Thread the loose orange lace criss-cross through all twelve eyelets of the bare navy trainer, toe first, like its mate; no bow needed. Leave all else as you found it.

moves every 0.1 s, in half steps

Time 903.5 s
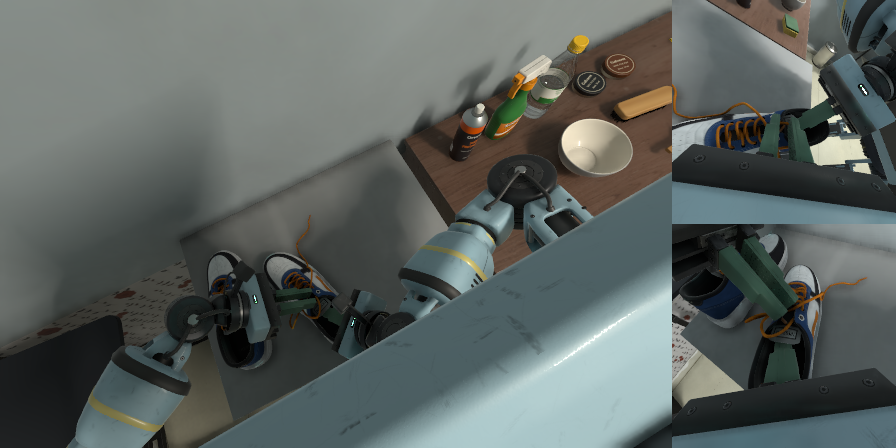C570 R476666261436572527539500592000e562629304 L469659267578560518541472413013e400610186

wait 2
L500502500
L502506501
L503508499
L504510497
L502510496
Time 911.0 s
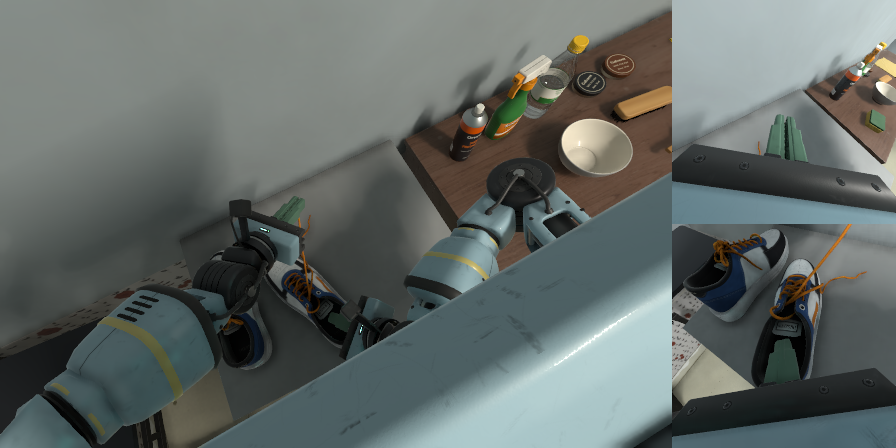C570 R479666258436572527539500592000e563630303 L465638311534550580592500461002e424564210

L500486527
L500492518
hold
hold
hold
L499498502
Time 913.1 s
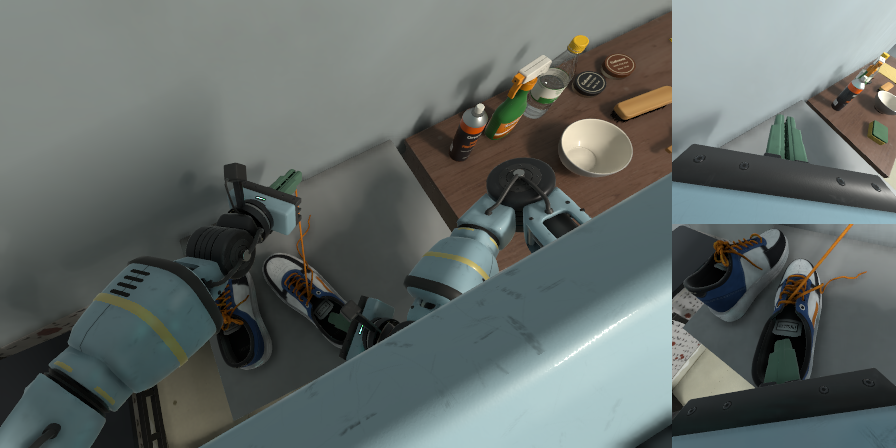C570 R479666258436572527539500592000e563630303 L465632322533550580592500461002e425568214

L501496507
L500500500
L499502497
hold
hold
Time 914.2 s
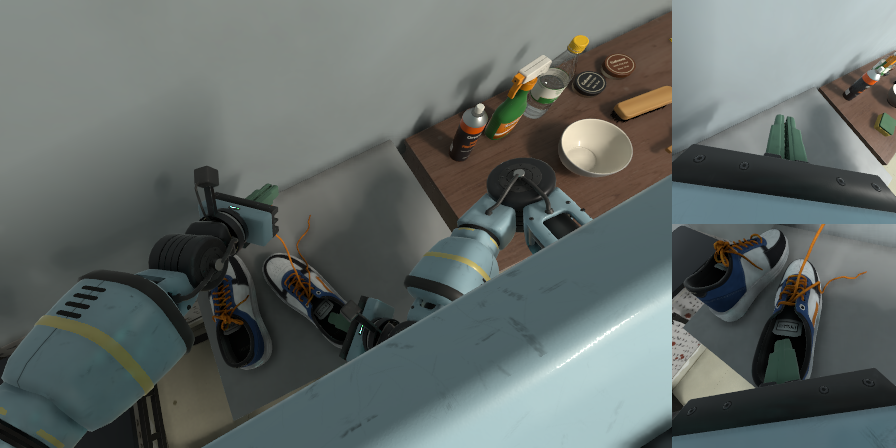C570 R479666258436572527539500592000e563630303 L453629311523564573596500471002e427556207

L429504420468484510500
L429516411466486509500
L432526404464488509500e487472455
L439532405464488509500e473492457
L451538425465490507500e478504477
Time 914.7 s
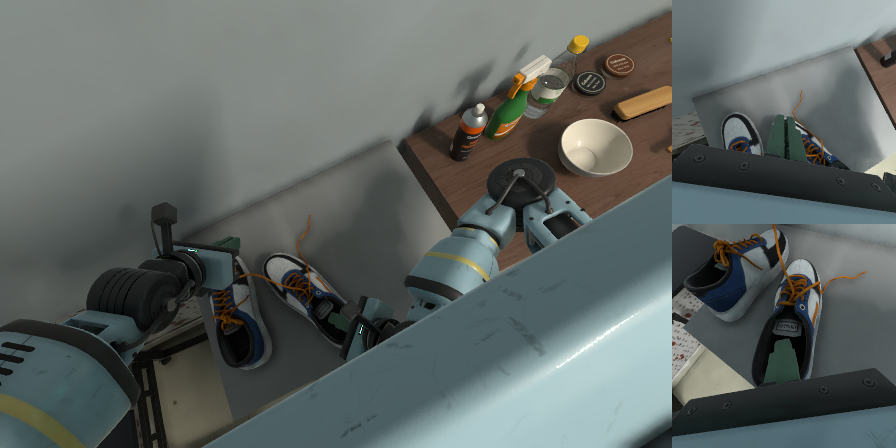C570 R479667258436572527539500592000e563630303 L435634288509585552599500483002e425546195

L465546450468492506500e486516502
L477560479473494504500e485534524
L484574496478498504500e478556534
L487576507482500504500e478566538
L491574513486500502500e478574538
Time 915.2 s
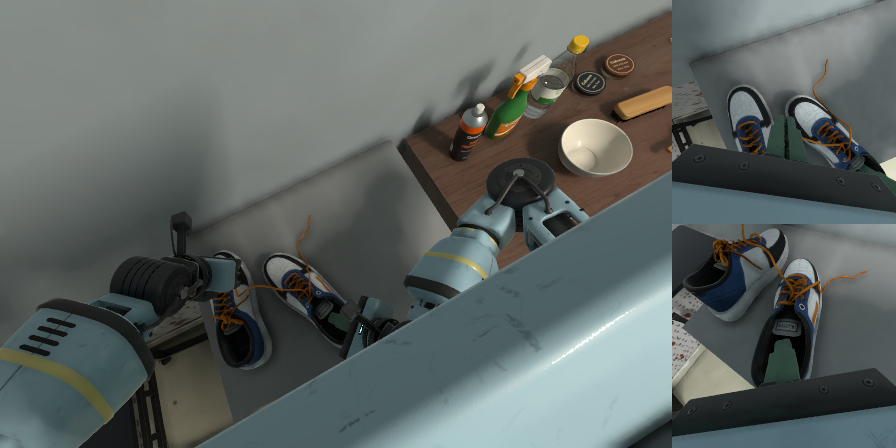C570 R479667258436572527539500592000e563630303 L430651284505594533599500486002e420557200

L495560527490502502500e481574533
L497552541495504502500e486580536
Re500504500 L498544555499504502500e494580537
L499542558500504500500e504580540
L502540553498504499500e516568540
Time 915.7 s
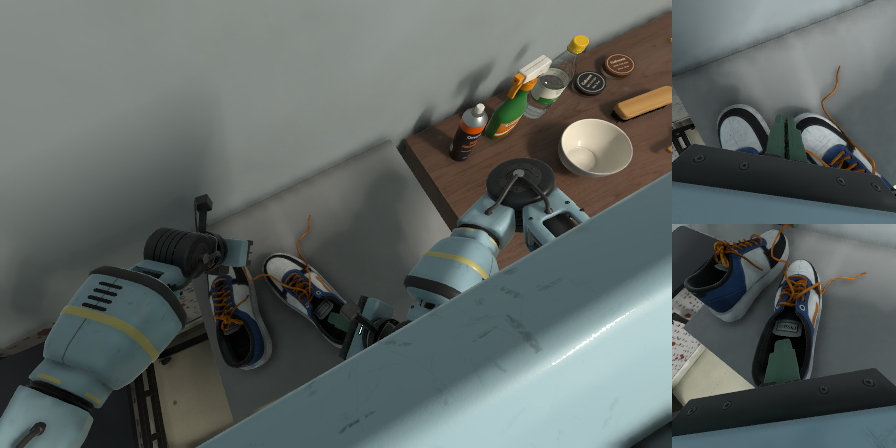C570 R479666258436571527539500592000e563630303 L429664297505596528598500483002e417578210

L503544542497504501500
L503546529499504502500
R500496500 L500544518
R498476504 L499546511503502499500
R494454508500500500516 L501546507501504498500
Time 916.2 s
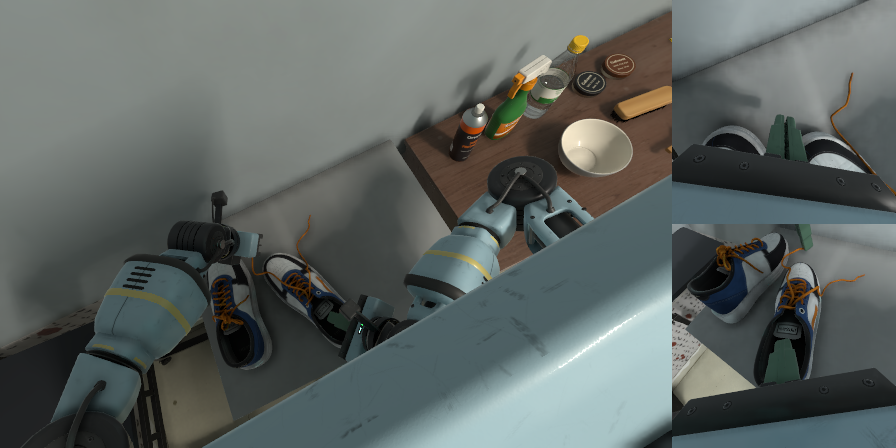C570 R479663258436572527539500592000e563629304 L430677303506596527598500479002e422591217

R485438520499504497500 L502548505500504500500
R482436531496508495500e480452512 L502546505500502500513
R502448539494518490500e491456513 L501528503
R530468542491528486500e506470510 L500510500
R550482546489534483500
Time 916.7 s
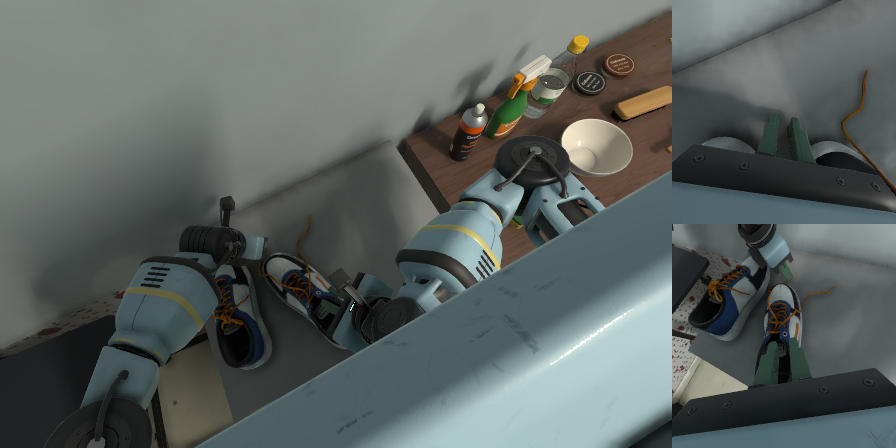C570 R481650267446578532553501585016e561619307 L430684303507596527598500478015e423598219

R558492550489534483500 L501494498
R549496552489534486500 L501462498502498501500
R538500558490536488500 L501424494504496500485
R526502567493538492500 L502408488507494499500
R517504576494538495500 L506414480507490499500
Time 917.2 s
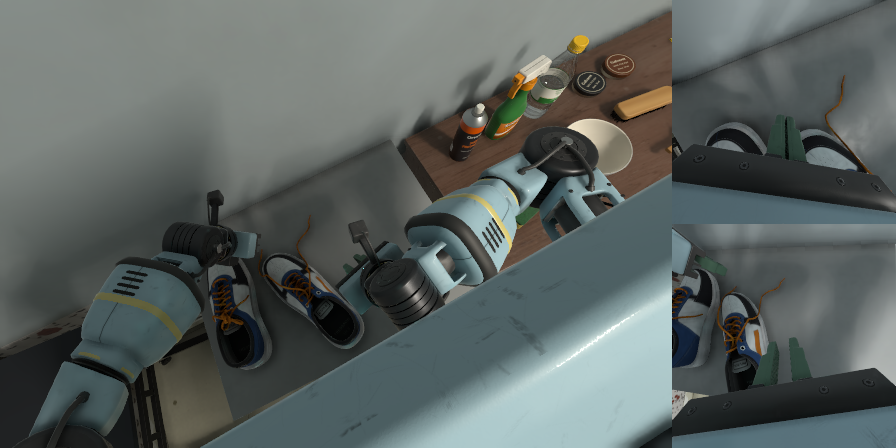C570 R491650283467586539578501563016e569617309 L431669301505595531598500482000e420588215

R511506584494538495500 L511416465507486499500
R505508586494538495500e513490505 L516416452510482498500e470422440
R501508581496538495500 L520420436513478497500e465432428
R495510571496538495500 L524432427513478497500e470438426
R485512555496538498500 L527452426513478500500e474456433
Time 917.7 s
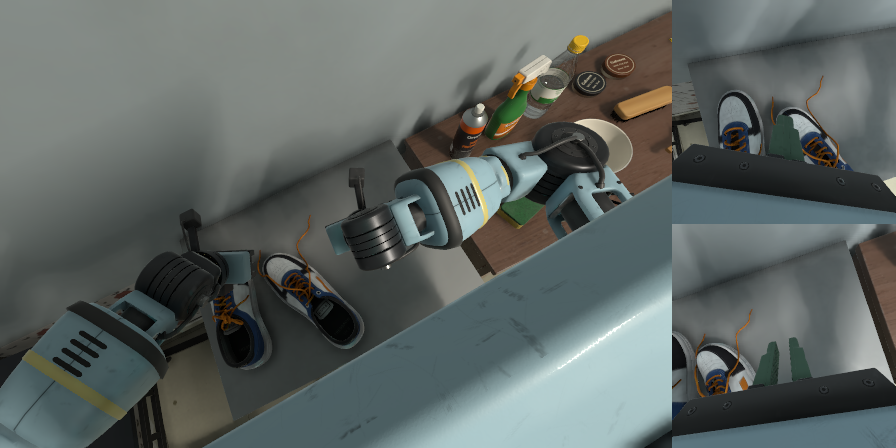C570 R491652304486590542595500532016e571616309 L436649286500591542600500500000e413568199

R475514544500538500500e461486498 L532476429513476500500e473484443
R462516534503538499500e445474497 L547486434517474502500e480496460
R451520529504538500500e433474490 L563492438519472503500
R445528519504538500500e423492483 L577496443519470503500
R443528515504538502500e421504475 L584496451518470505500
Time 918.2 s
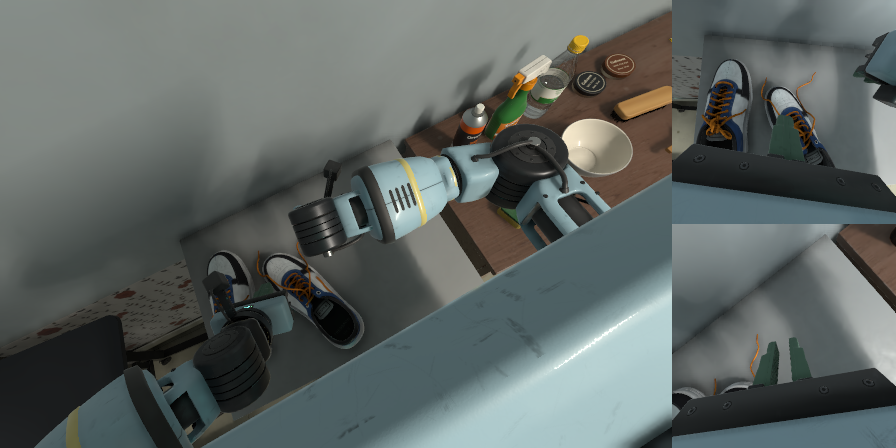C570 R479658312502589546600500497016e556612307 L452646269485582555597501524000e410564192

R445534510502538501500 L586508459518472505500
R448534505504536502500 L584514469518474505500
R453540500504530500500 L573536477516476504500
R457544500507524499500 L560550484513478505500
R462550500508520497500 L539562489508486502500
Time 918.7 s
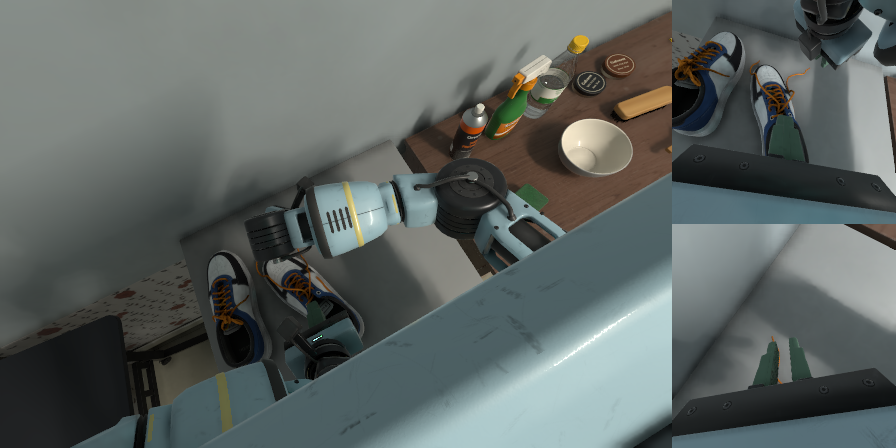C570 R467669313516587547595500468016e536617297 L472654263470572562590500544000e423571213

R462554499508520497500 L520564492e525552542
R465558493508520497500 L505542494
R469558491508518497500
R480536494
R492516498502504501500 L500500500
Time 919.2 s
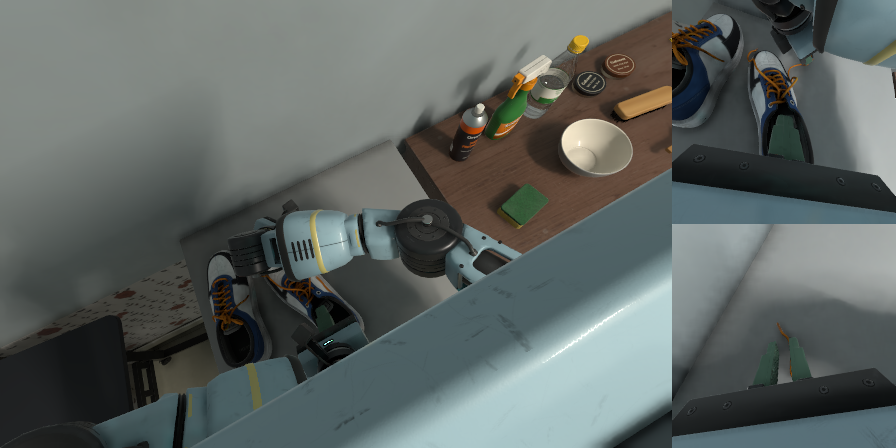C570 R459681312525584549589500454016e522623284 L473661262469572562589499545000e427579219

R499502502
hold
R500500500500498500500
hold
R500500500
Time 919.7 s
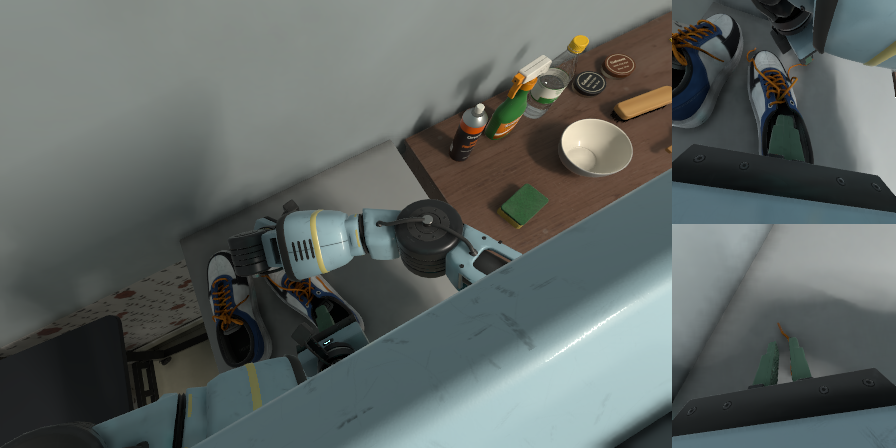C570 R459681312525584549589500454016e522623284 L473661262469572562589499545000e426579219

hold
hold
hold
hold
hold
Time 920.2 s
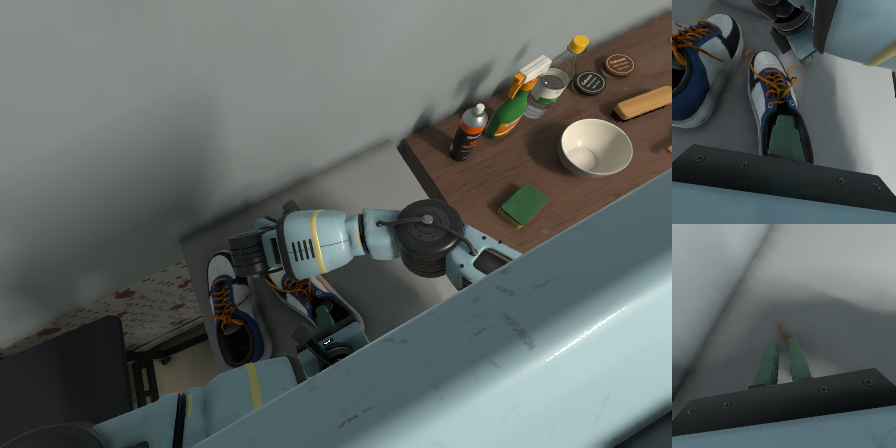C570 R459681312525584549589500455016e522623284 L473661262469572562589499545000e426579219

hold
hold
hold
hold
hold
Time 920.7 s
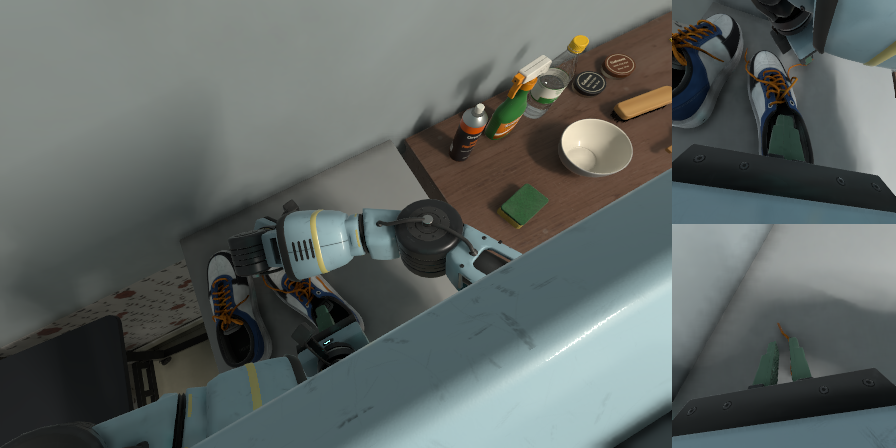C570 R459681312525584549589500454016e522623284 L473661262469572562589499545000e426579219

hold
hold
hold
hold
hold
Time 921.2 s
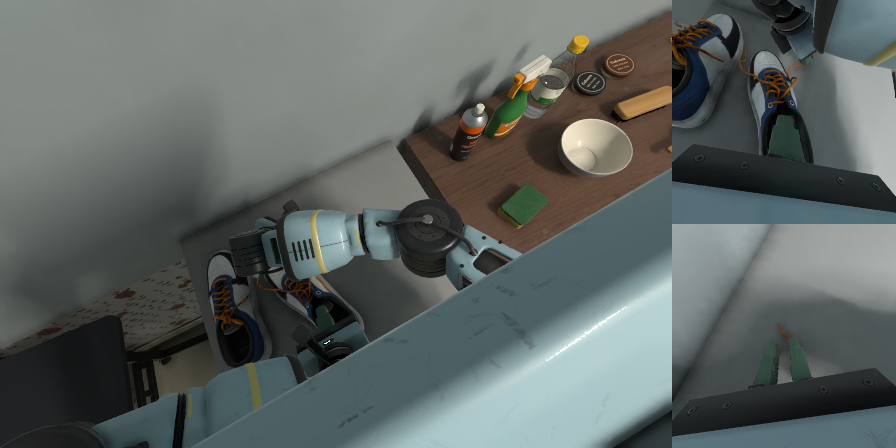C570 R459681312525584549589500454016e522623284 L473661262469572562589499545000e426579219

hold
hold
hold
hold
hold
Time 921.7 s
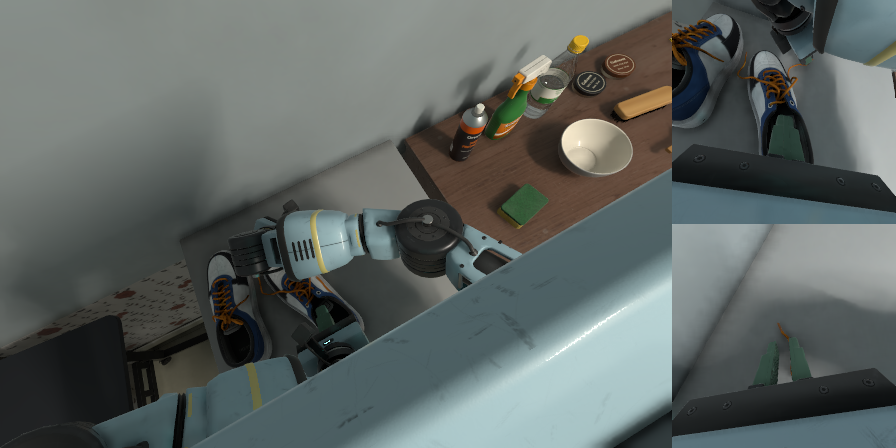C570 R459681312525584549589500454016e522623284 L473661262469572562589499545000e426579219

hold
hold
hold
hold
hold
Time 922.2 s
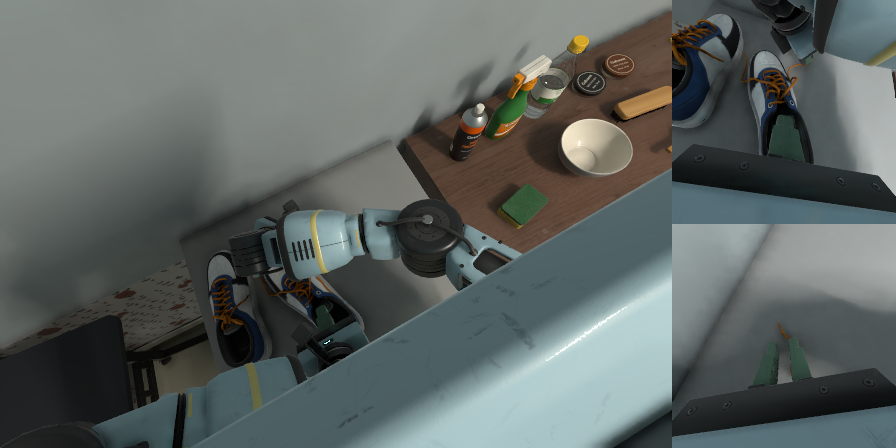C570 R459681312525584549589500454016e522623284 L473661262469572562589499545000e426579219

hold
hold
hold
hold
hold
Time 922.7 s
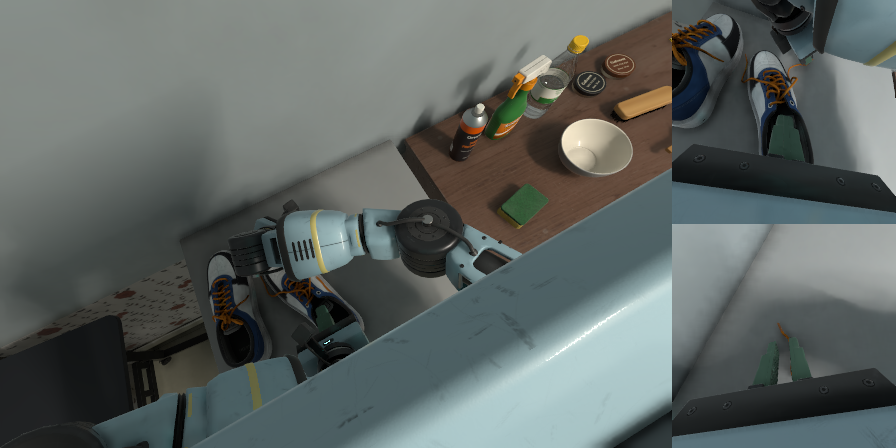C570 R459681312525584549589500454016e522623284 L473661262469572562589499545000e426579219

hold
hold
hold
R502502501
R505504503
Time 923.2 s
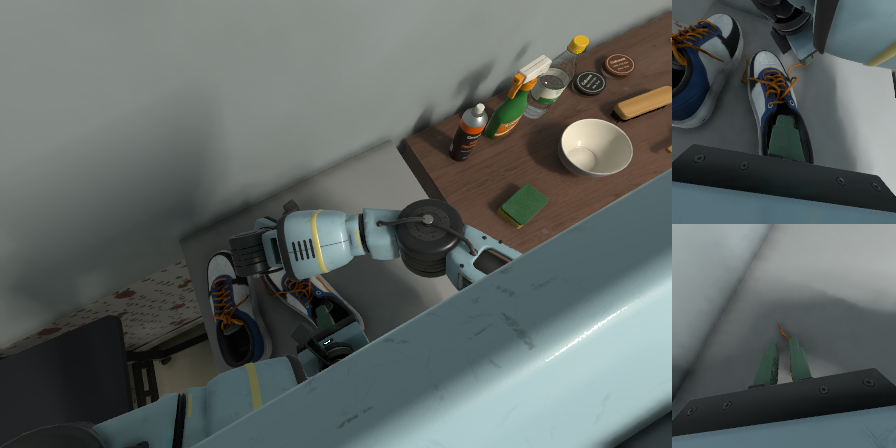C570 R459681312525584549589500455016e522623284 L473661262469572562589499545000e426579219

R507506504500502500500
R506508505
R506510505500502500500
R507510504
R504508502
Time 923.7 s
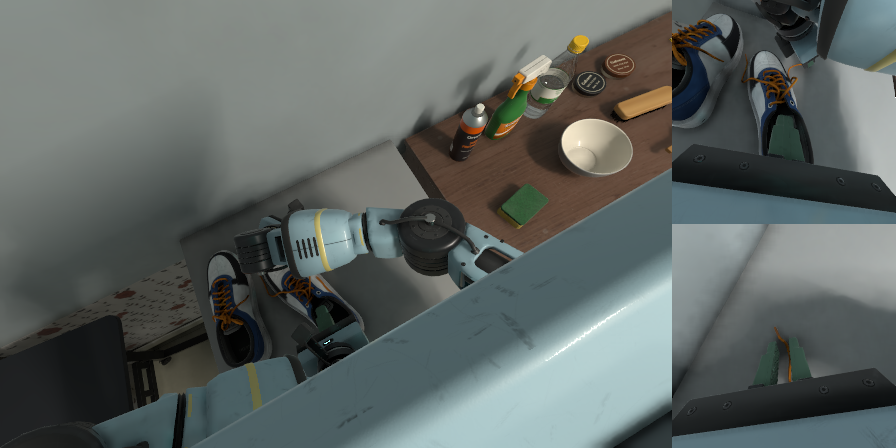C570 R461683313525584549588500453016e523624285 L473661262469572562589499545000e426579219

R500508500
R500508500
R500510500
R500510500
R500510500
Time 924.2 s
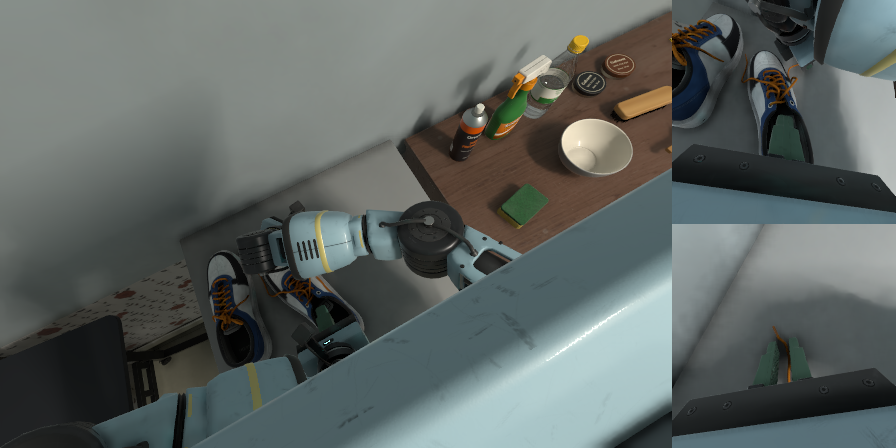C570 R461686313525584549588500453016e523625284 L473661262469572562589499545000e426579219

R500510500
R500500500
hold
hold
hold
hold
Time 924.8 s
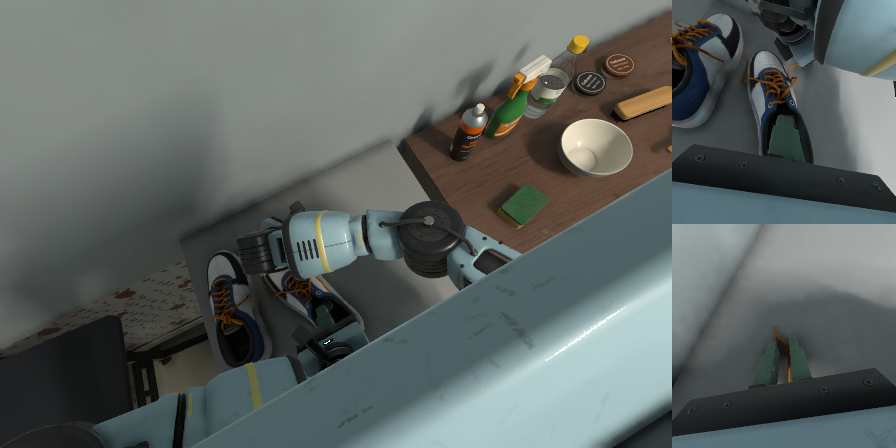C570 R461686313525584549588500453016e523625284 L473661262469572562589499545000e426579219

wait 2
R500498500500502500490
hold
R498500499500500500500
hold
R500500500
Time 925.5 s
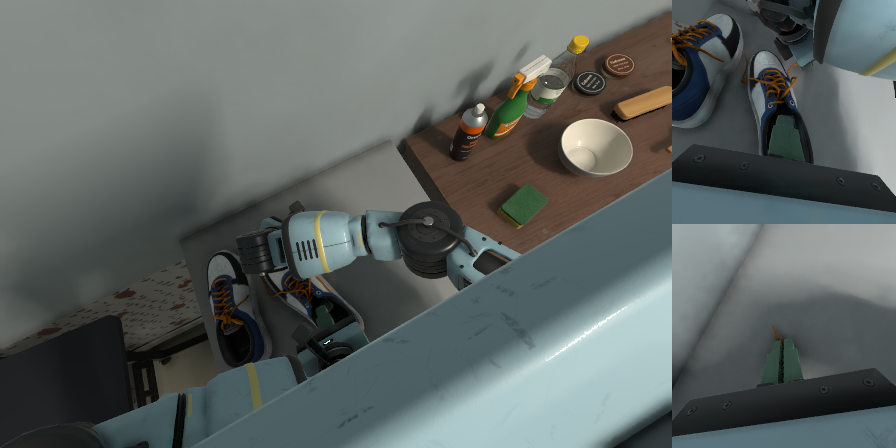C570 R461685313526584548588500453003e523625284 L473661262469572562589499545000e426579219

hold
hold
hold
hold
hold
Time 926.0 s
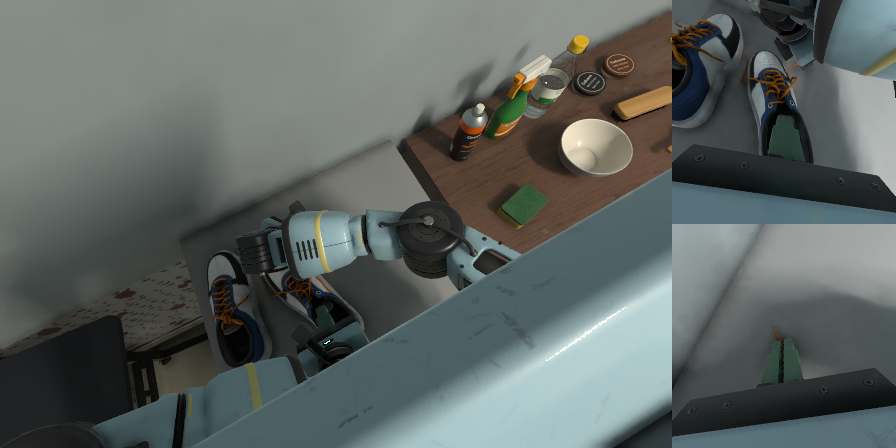C570 R461685313526584548588500453003e523625284 L473661262469572562589499545000e426579219

hold
hold
hold
hold
R501470503500494500500
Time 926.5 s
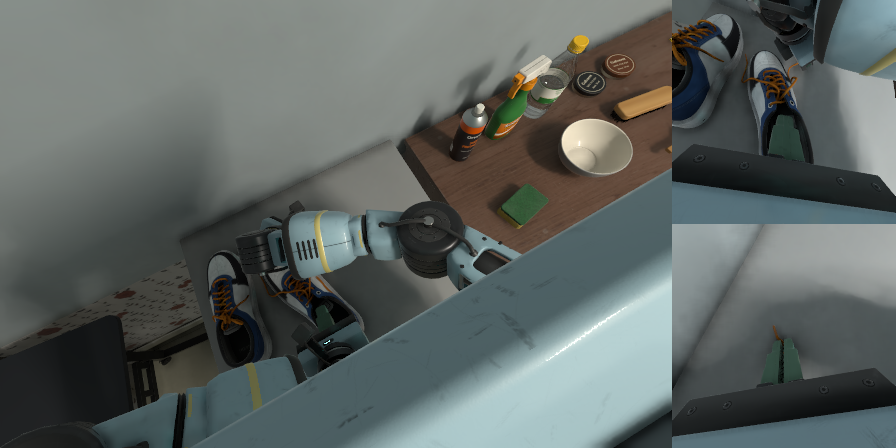C570 R461685313526584548588500453003e523625284 L473661262469572562589499545000e426579219

R499442506498488499500
R502436510498482499500
R504452509498474499500
R508460511500468500500
R509462514500464500500
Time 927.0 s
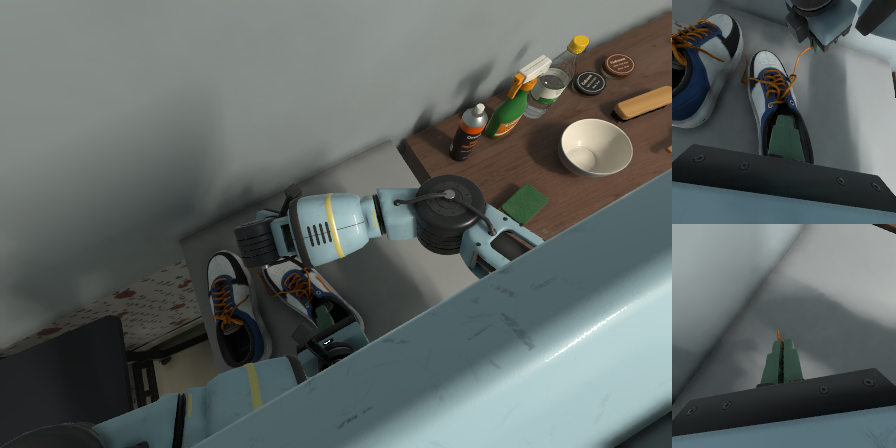C570 R462673315517584551595500468003e530618293 L473661262469572562589499545000e426579219

R514466516498462499500
R517470515498462499500
R520474515498462499500
R521476515498464499500
R521478515498464499500
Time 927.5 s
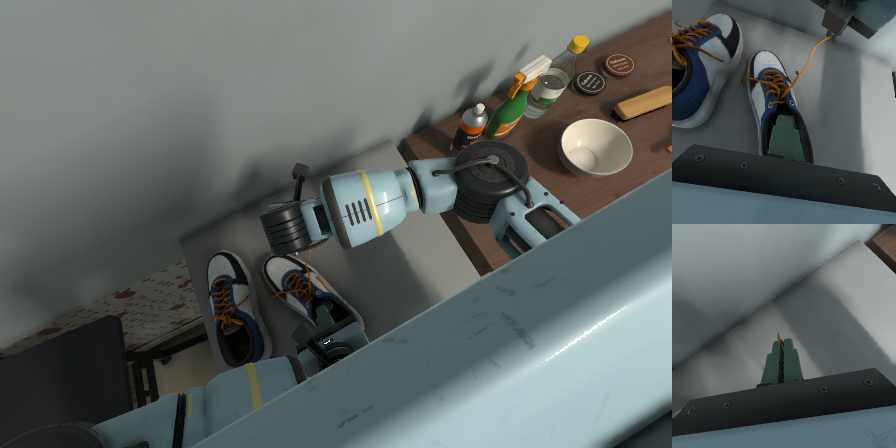C570 R467663320497584554600500506003e544613303 L473661262469572562589499545000e426579219

R519482512500462500500
R518484509499462502500
R519486507498462499500
R520488506498462499500
R519488503500462500500
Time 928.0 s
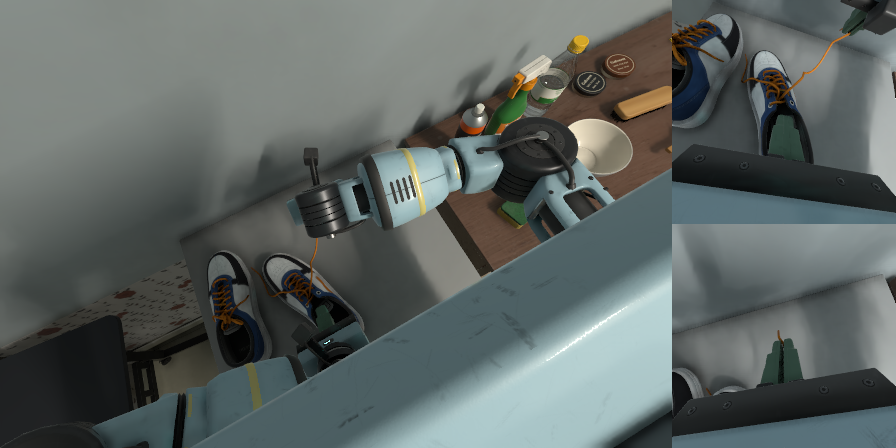C570 R471659322481585549593499537003e560610309 L473661262469572562589499545000e426579219

R521490502500462500500
R522490500500462500500
R522490500500462500500
R521490498500462500500
R521490495500462500500
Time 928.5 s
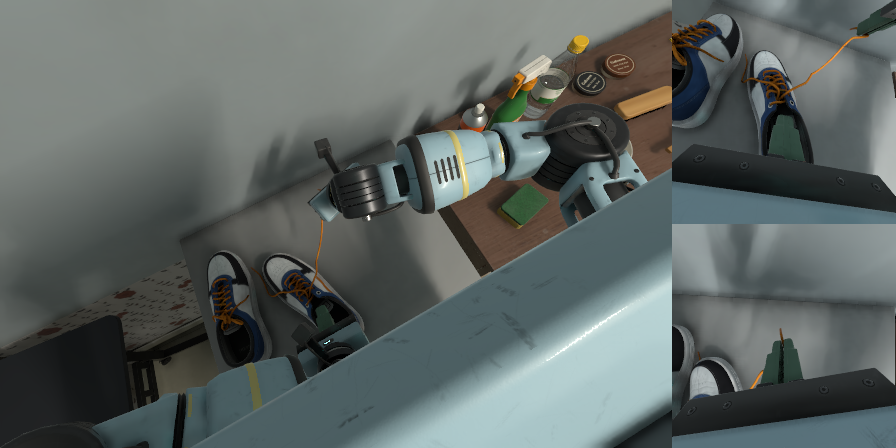C570 R478656322463585539572499570003e574608311 L473661262469572562589499545000e426579219

R522492493498462499500e553488502
R522494493497462501500e549488501
R522494493499462502500
R522496493500462500500
R520498492500464500500
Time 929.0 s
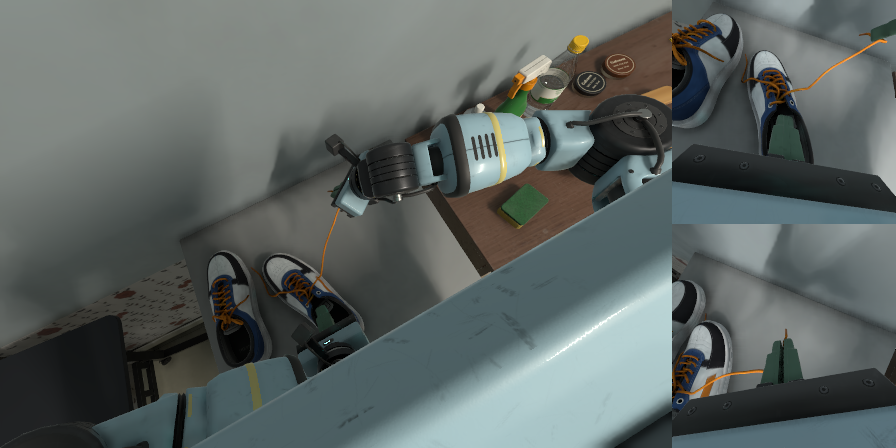C570 R483655320452585523543500590003e587606311 L473661262469572562589499545000e426579219

R519500489501462498500
R520500488499462497500
R519500489499462497500
R520504488500462496500
R521506486500462496500
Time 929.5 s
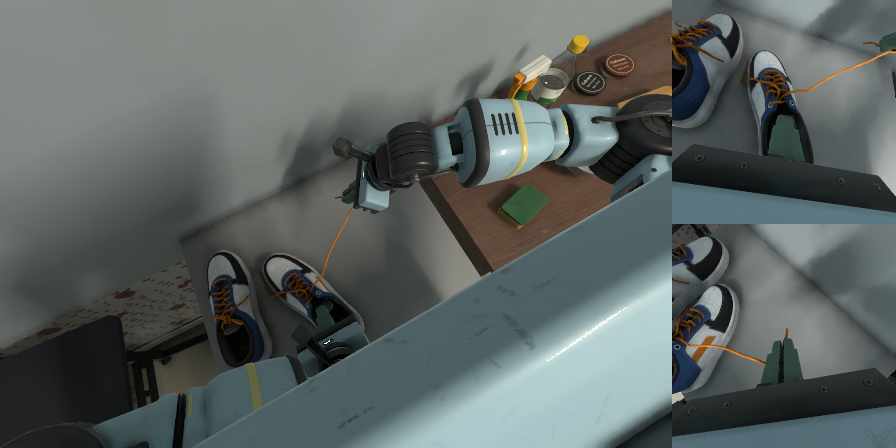C570 R489655317449586505509499600003e594606310 L473661262469572562589499545000e426579219

R522506484499462497500
R523506482501462498500
R522506480502462496500
R520506479500462496500
R519506476500462496500e500498500
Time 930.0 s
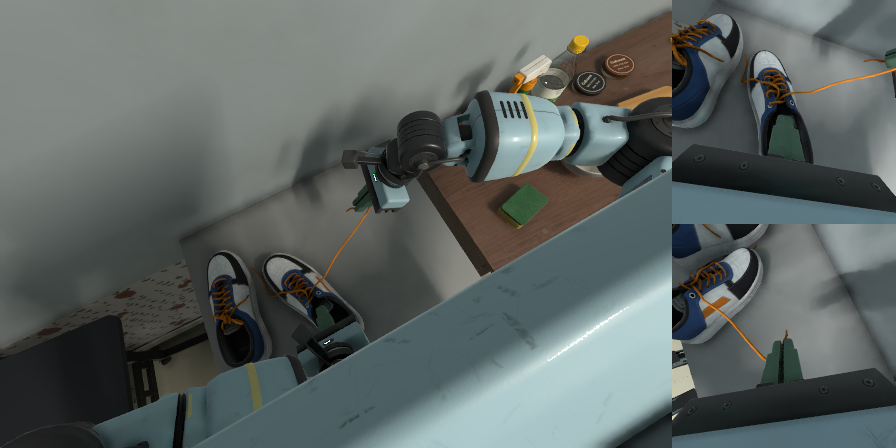C570 R494656312452587488474499597003e597607309 L473661262469572562589499545000e426579219

R518506473500462496500e500496500
R516504470500462496500
R513504457500462496500
R507506443502462496500
R495504432504462497500
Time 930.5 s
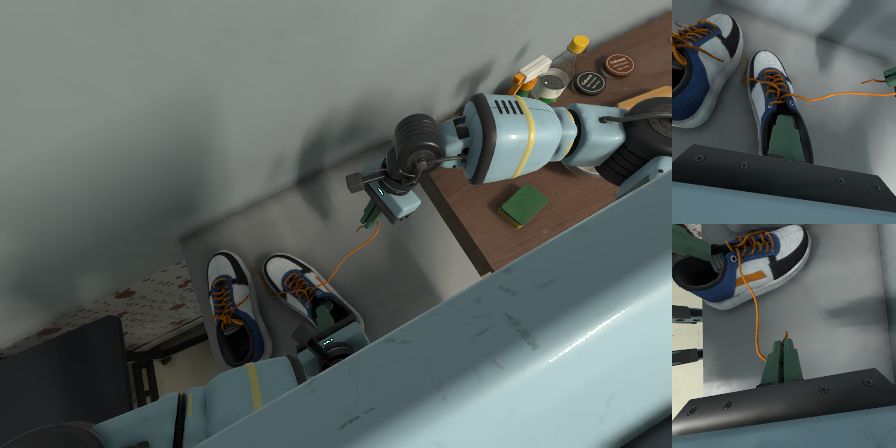C570 R498658302462589473442500581003e596607310 L473661262469572562589499545000e426579219

R486504427502464496500
R473502439497468492500
R460502455496470487500
R445500467493476478500e392490505
R431496471490480472500
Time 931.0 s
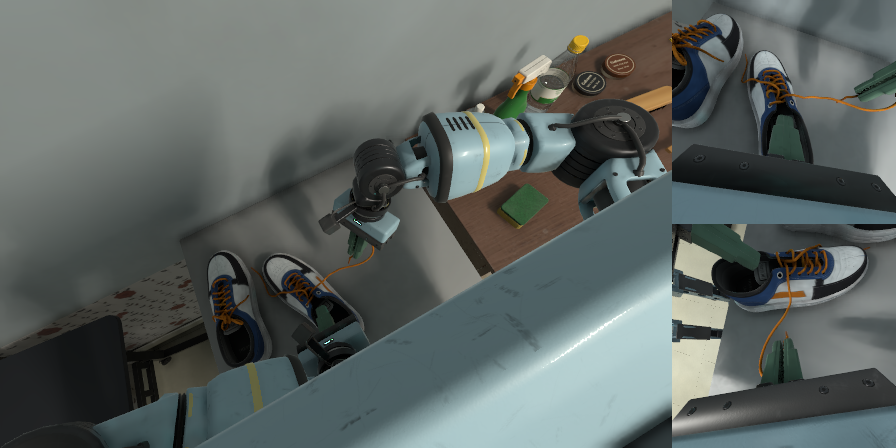C570 R490658287481591463421508561003e578607311 L473661262469572562589500545000e427579219

R417492473489482469500
R414490476491484470500
R442494486496490482500
R479498496
hold
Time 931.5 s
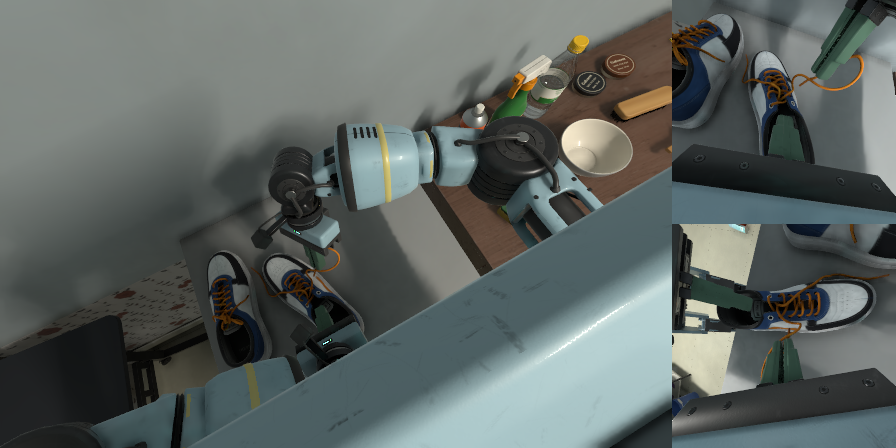C570 R473656282504590456418528550003e549605306 L472661262469572562589499545000e426579219

R504500502
hold
hold
R498500499
hold
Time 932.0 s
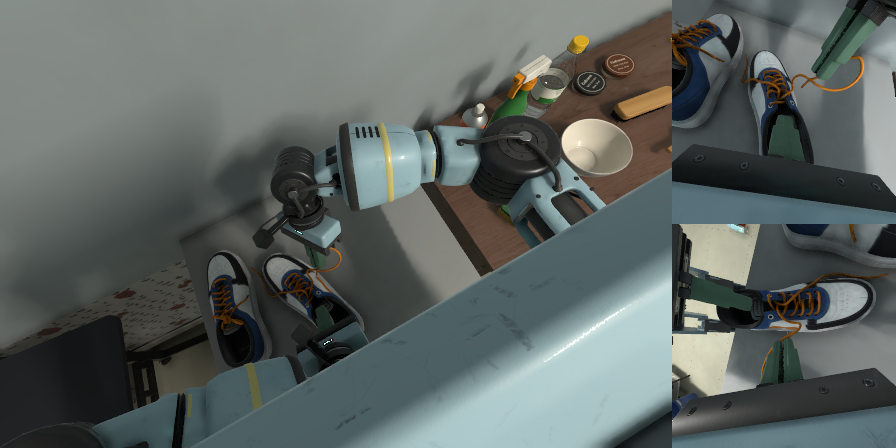C570 R474656282503590456418528551003e549605306 L473661262469572562589499545000e426579219

hold
hold
hold
R514494525
R527486548
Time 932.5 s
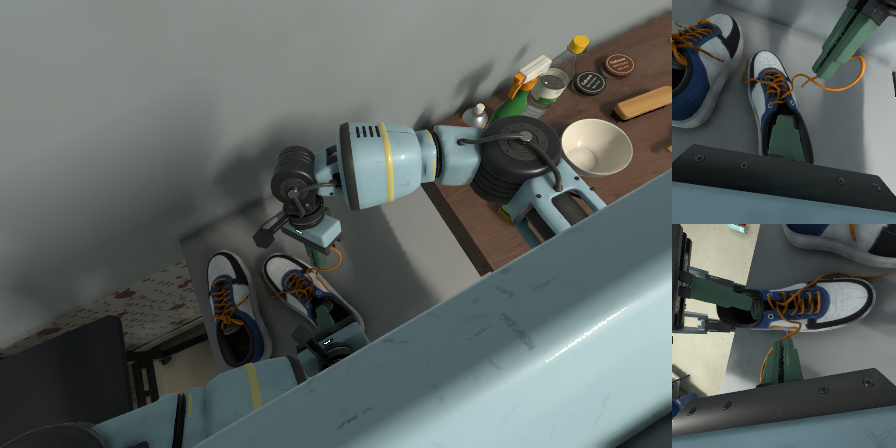C570 R475656284503590456418528551003e550605306 L473661262469572562589499545000e426579219

R525472542497502501500
R511460522494500504500
R494446504489500508500
R484442492485500508500
R480470474488500505500
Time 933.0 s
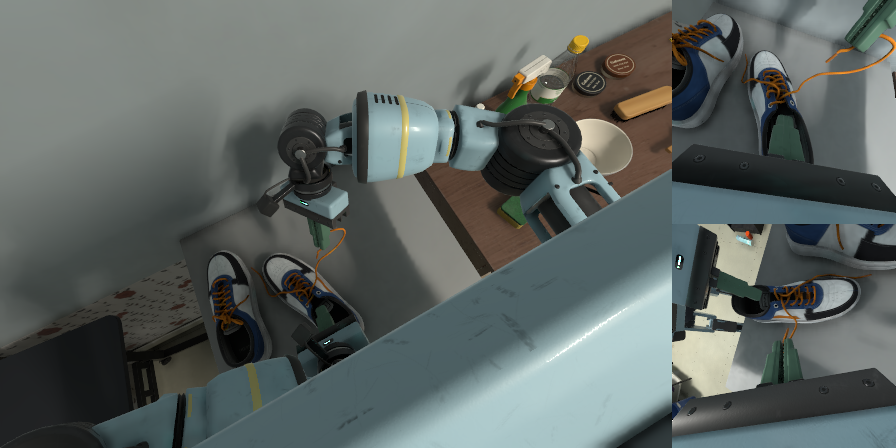C570 R476644289499586449417528549003e554602308 L473661262469572562589499545000e426579219

R478506459
R485528459
R492532467
R500536478e504512500
R502536483
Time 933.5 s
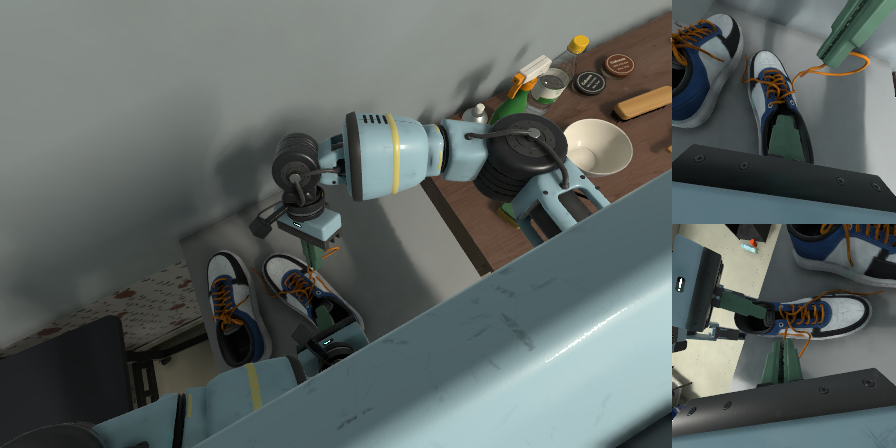C570 R473649281498585448417528548003e551605307 L473661262469572562589499545000e426579219

R502524492
hold
hold
hold
hold
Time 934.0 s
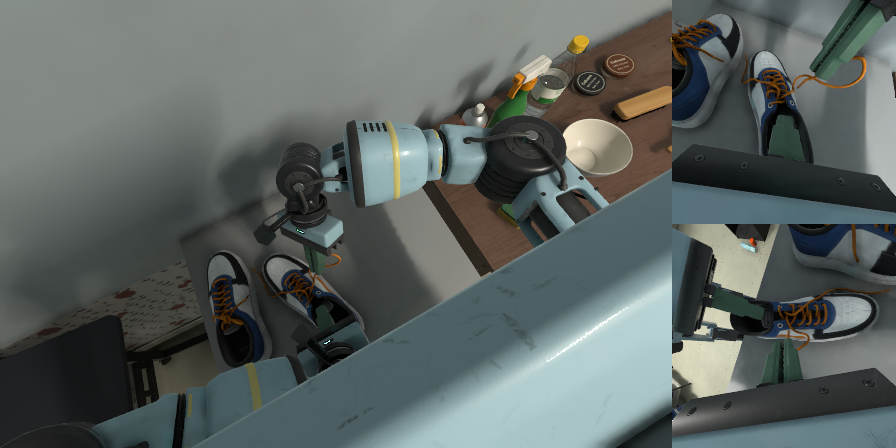C570 R473653279498585448417528548003e552607307 L473661262469572562589499545000e426579219

hold
R502500501
hold
hold
hold
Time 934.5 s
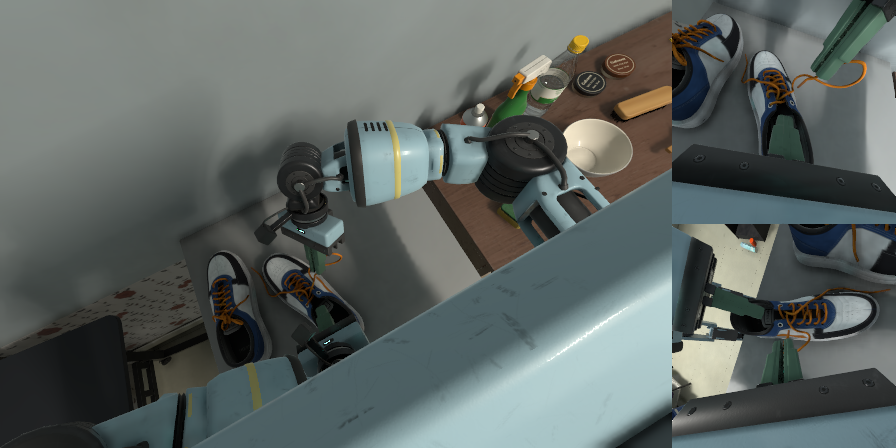C570 R474653279498585448417528549003e552607307 L473661262469572562589499545000e426579219

hold
hold
hold
R503502499488492505500 L498506499
R506506496478484509500 L498514499
